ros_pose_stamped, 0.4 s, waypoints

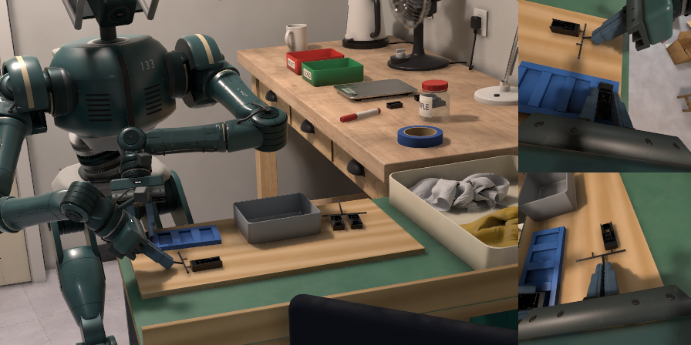R 547 -60 831, 10 70 -71, 99 -15 0, 3. L 410 -64 839, 65 -15 -75, -23 -97 0, 24. Base. Camera 2033 -489 1539, -87 37 -33, 41 91 -5
right_pose: {position: {x: 0.5466, y: -0.0602, z: 0.8312}, orientation: {x: -0.700, y: -0.603, z: -0.289, w: 0.252}}
right_gripper: {position: 0.0031}
left_pose: {position: {x: 0.4099, y: -0.0644, z: 0.8385}, orientation: {x: 0.929, y: -0.109, z: 0.352, w: 0.040}}
left_gripper: {position: 0.0238}
base: {forward: 0.0000, left: 0.0000, turn_left: 0.000}

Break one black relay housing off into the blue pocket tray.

right_pose: {position: {x: 0.5466, y: -0.0601, z: 0.8311}, orientation: {x: -0.700, y: -0.603, z: -0.289, w: 0.252}}
right_gripper: {position: 0.0000}
left_pose: {position: {x: 0.4099, y: -0.0643, z: 0.8382}, orientation: {x: 0.928, y: -0.108, z: 0.355, w: 0.041}}
left_gripper: {position: 0.0388}
